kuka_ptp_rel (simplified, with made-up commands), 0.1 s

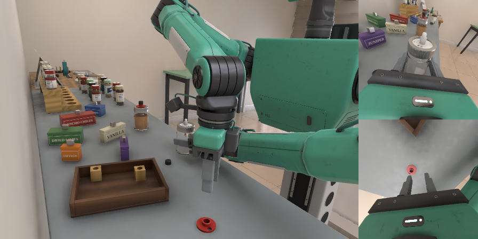R joints 113 -1 -115 84 -63 69 131, 558 104 89, -1 0 -100, -83 -55 0, 34. L joints 85 18 -115 119 -34 -24 -67, 416 -179 46, 14 -97 -22, -99 -15 0, 58. Torso joints 594. Base. Camera 857 414 355, -55 -78 -31, -82 56 3

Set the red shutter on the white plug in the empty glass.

R: PTP_REL {A1 -1.20, A2 -1.05, A3 -0.52, A4 -1.38, A5 -0.46, A6 -0.56, A7 -0.17}
L: PTP_REL {A1 0.03, A2 -0.05, A3 -0.02, A4 0.00, A5 0.04, A6 -0.04, A7 -0.02}
L: GRIP(51.8)
